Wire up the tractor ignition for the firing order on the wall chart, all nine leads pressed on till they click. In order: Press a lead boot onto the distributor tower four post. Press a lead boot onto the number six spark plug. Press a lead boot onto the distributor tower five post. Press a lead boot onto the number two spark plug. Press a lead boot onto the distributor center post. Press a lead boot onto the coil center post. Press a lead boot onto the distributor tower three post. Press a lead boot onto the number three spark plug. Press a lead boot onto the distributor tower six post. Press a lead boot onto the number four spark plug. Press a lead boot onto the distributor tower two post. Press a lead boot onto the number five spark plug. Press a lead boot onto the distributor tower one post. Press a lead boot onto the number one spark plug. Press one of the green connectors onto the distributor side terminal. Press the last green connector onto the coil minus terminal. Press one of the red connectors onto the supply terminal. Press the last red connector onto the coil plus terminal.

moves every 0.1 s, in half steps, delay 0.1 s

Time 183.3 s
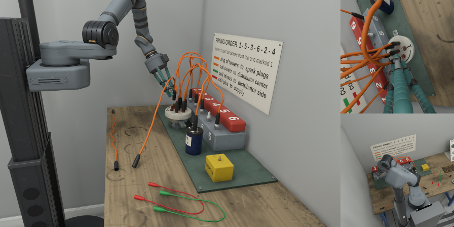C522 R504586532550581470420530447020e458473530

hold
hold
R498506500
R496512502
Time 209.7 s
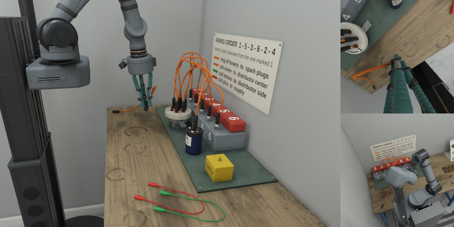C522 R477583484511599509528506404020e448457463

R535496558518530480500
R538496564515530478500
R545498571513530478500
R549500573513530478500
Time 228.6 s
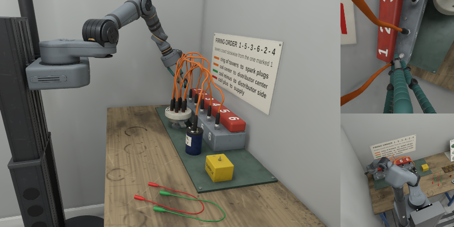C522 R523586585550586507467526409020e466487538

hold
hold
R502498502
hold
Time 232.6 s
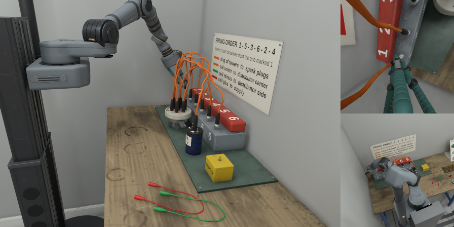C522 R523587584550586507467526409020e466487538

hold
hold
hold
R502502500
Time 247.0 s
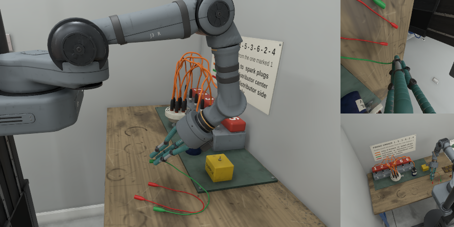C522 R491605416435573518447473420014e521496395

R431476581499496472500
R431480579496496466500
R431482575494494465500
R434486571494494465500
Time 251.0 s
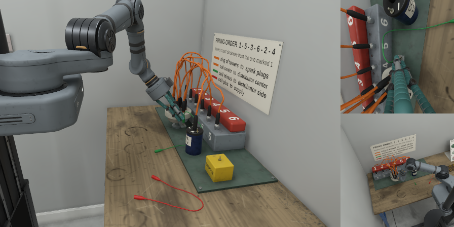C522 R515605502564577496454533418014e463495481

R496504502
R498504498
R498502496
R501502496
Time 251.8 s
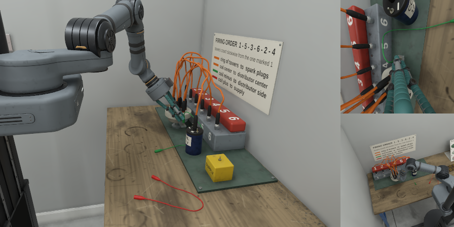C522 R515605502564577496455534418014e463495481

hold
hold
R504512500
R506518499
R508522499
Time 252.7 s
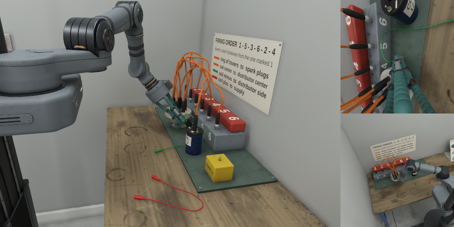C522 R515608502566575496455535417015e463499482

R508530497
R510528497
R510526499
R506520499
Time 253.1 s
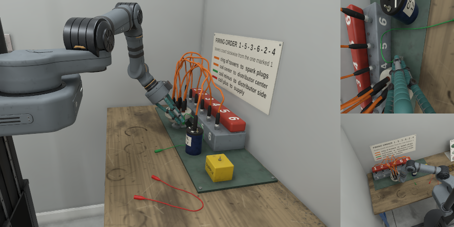C522 R515608502566575496456535417015e463500482

R502514500
R500508500
R500502500
hold
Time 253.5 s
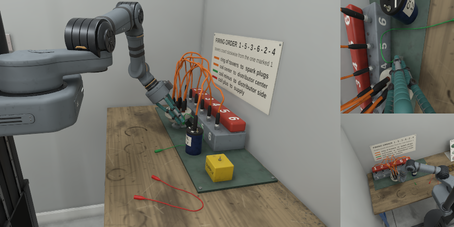C522 R515608502565576496455534418015e463499482

hold
R498502500500500500510
R498502500500500500509
R500500500
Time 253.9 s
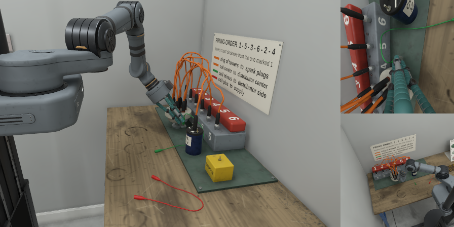C522 R515608502564576496454534418015e463498482

hold
R498496498
R486484500
R472468499500498502500
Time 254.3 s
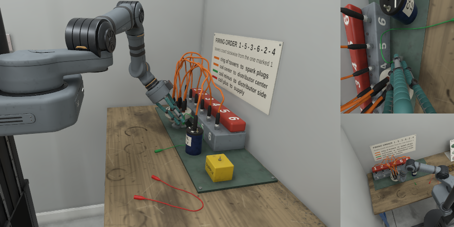C522 R515608501564576496454534418024e463498481

R458452483506492503500
R450444458513486506500e482424438
R452446435512478513500
R454452425508474517500
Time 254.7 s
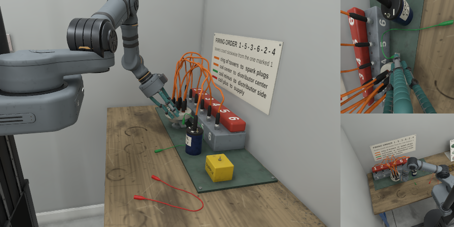C522 R507599498562578503459537417024e459486475

R459466430503474524500
R461480442497476529500
R466492450496478531500
R470502455498480532500
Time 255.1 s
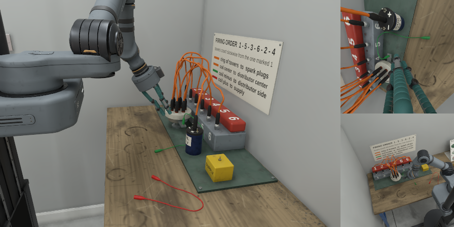C522 R497591484548586517470534411024e461470455

R473508457498482534500
R473514457496484537500
R471522459492484535500
R471530457488482532500
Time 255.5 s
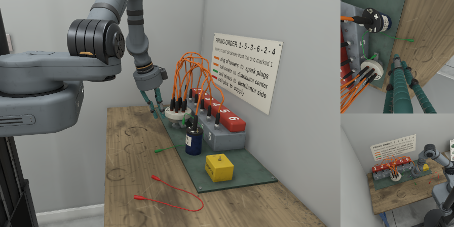C522 R492591475527594520475527407024e470466441

R480546454479484525500
R492560455474486517500
R505564473479490509500
R517560490486496504500
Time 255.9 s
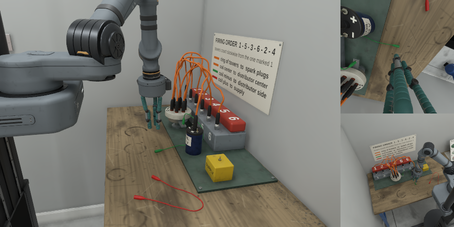C522 R487601464504600508483509402024e479470446

R518544498
R514528502
R508514503
hold
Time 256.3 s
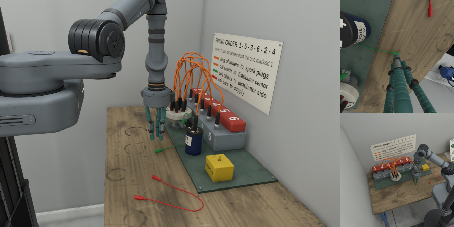C522 R490611463502600502485502401024e485479453

R502500502500500498500
hold
hold
hold
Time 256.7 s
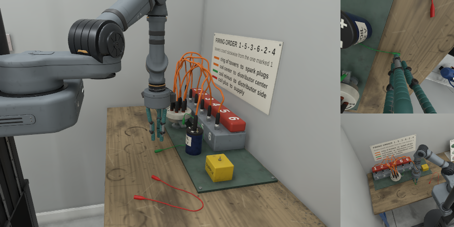C522 R491612464503600502485502401024e485480453

hold
R494514497500498500500
R489528493502496498500
R489536493502496498500
R491538493502496498500
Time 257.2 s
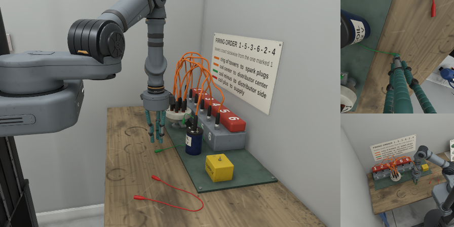C522 R490615463503600502487502401024e484483452

R496538497
R500536500
R504528501
R504520501
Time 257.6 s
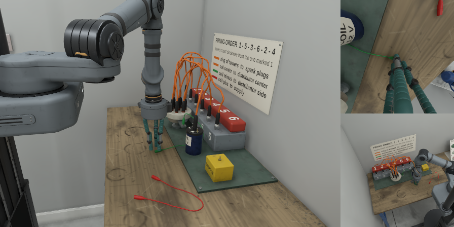C522 R489623462504600502488503401024e482491451

R502510502
hold
R500500500
R500500500500500498484
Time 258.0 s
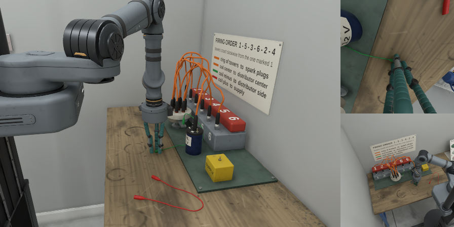C522 R489626462504600503488503401024e483494451

hold
R500500500
hold
hold
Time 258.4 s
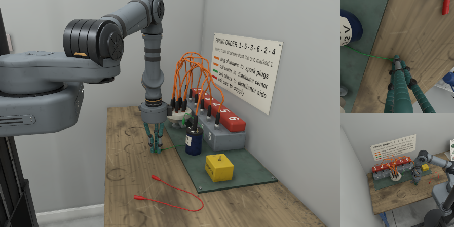C522 R489626462505600503488503401016e482494451

hold
hold
hold
R500478500
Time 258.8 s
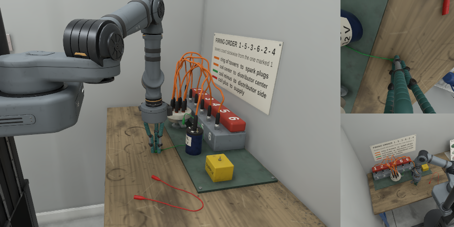C522 R489626462505600503488503401015e482494451

R496456502502500502500
R476442515502504504500
R451442530503508508500
R427464547499514510500
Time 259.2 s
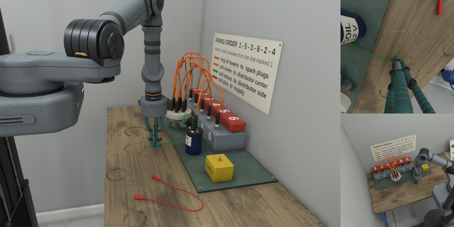C522 R489620463504600504488504401015e481486450

R414492555497518512500
R412514553495522509500
R421526546496522502500
R442536533498518496500
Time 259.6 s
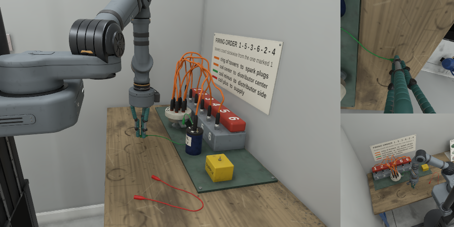C522 R470614474497600503474502403015e470483461

R462544521497512494500
R481540510500506496500
R495530505
R500514500
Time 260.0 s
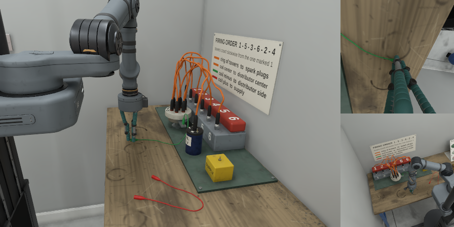C522 R461623479501600500465501406015e460491469

hold
R500500500
hold
hold
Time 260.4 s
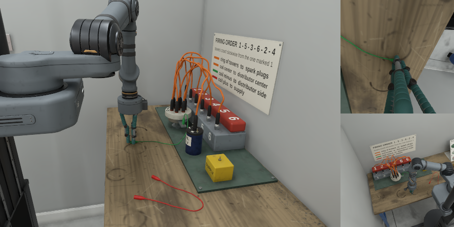C522 R461625479500600501465501406015e460493468

R500500500
R500500500500500500510
R500500500500500500509
hold
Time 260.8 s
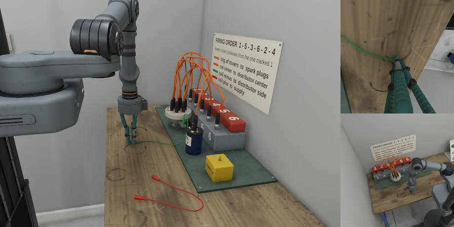C522 R461625479500600501465501406016e460493469

hold
R500488500
R500470500
R498454500499500508500
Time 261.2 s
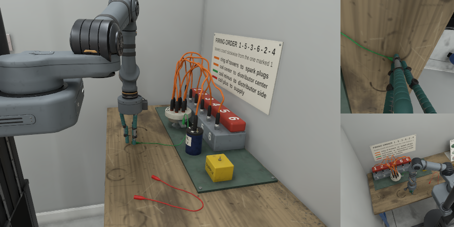C522 R461624479500600501465501406024e460492468

R498448502496500521500
R500450504495500529500
R501458506496500535500
R505466507496500537500
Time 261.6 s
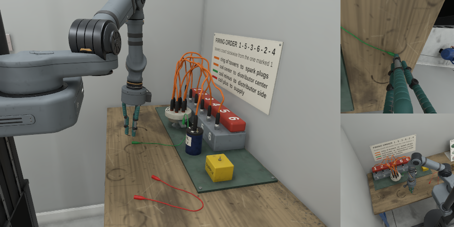C522 R461614479488599500465496406024e468482469

R513472508496500537500
R521480507496498537500
R529486505494498537500
R533494504494500535500
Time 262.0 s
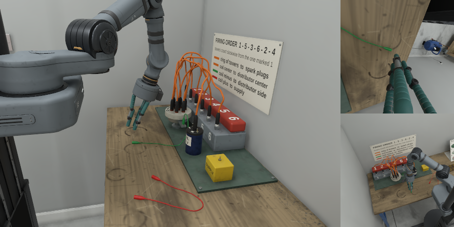C522 R464607481462593497469484406024e482483467

R535500504492500535500
R538506501492500535500
R548512500492500533500
R544522499493500527500
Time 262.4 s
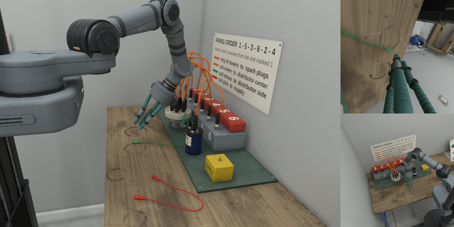C522 R471607482440580491475471408024e496499463

R524536497496500517500
R502542498499500508500
R492536501
R494524501
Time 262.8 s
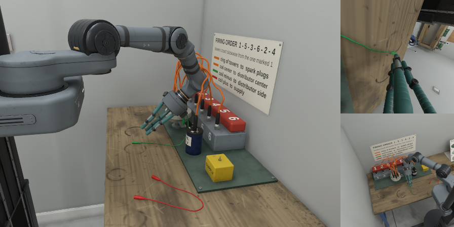C522 R478614481429570488480464409024e502519461

R498512502
hold
hold
hold
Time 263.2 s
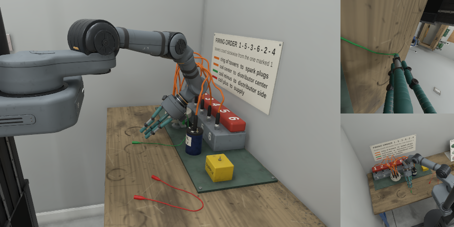C522 R477617481429570488480464409024e501522461

hold
hold
hold
hold
R488504499501508492500
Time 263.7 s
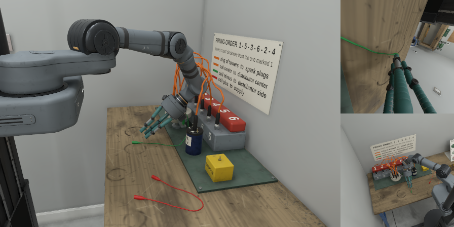C522 R477617481429570488480464409024e501522461

R475510497502518486500
R467514494502524482500
R471520492500524482500
R477524493500516486500
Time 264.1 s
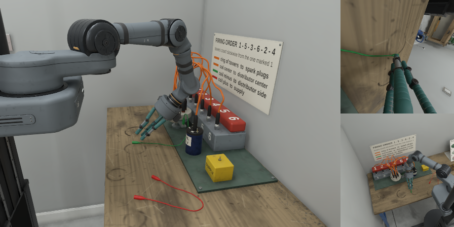C522 R472619481435576497467468411024e501512461

R481526496499508492500
R486522500500504496500
R490516499
R496510499
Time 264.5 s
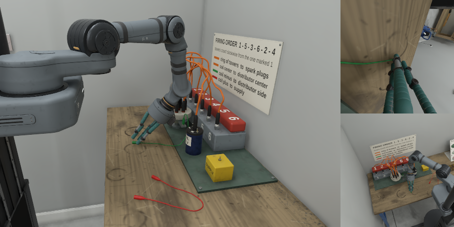C522 R468624480440580502457470415024e499509463

hold
R500500500
R500500500500500500484
hold
hold
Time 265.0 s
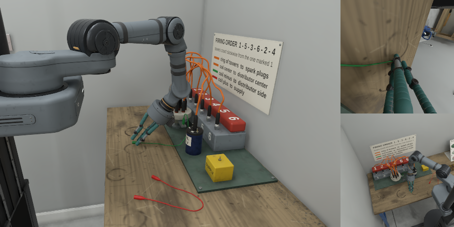C522 R467625480440580502457471415024e499510463

hold
hold
hold
hold
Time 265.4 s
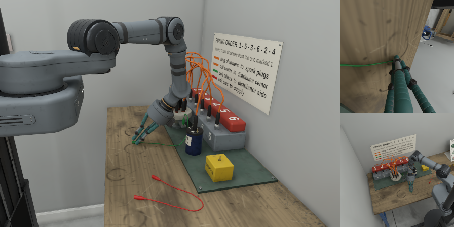C522 R467625479440580502457470415015e499510463

hold
hold
hold
R500478500
R500452502
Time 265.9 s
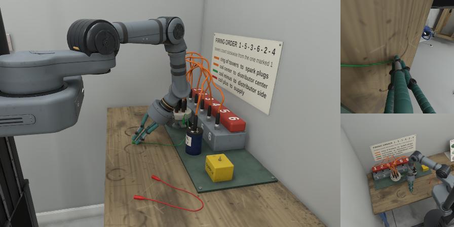C522 R467625479440580502457470415014e499510463

R499428510499506492500
R498412518494512487500
R497408525489516479500
R499414526485518476500
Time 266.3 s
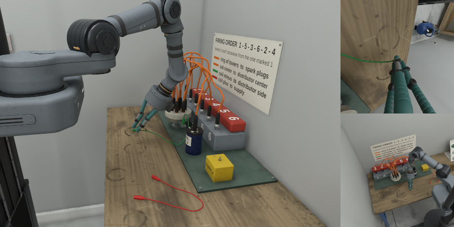C522 R468608482447585505449473418014e495494463

R505428526481516474500
R513442523479514474500
R519454522477512475500
R525462519474512473500
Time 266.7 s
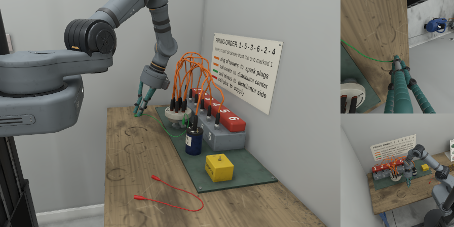C522 R469595487463593500436474427014e481475463

R530472514474510473500
R536478512474508471500
R541482507476508469500
R544486501478508468500
